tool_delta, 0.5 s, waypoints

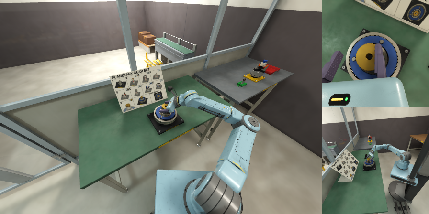R 36 512 535, -71 57 42, 44 -11 89, 71. Base. Head 2 46. Camera 673, 0 72 70, 100 0 0

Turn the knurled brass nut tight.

R484469482500499500500 B500500499
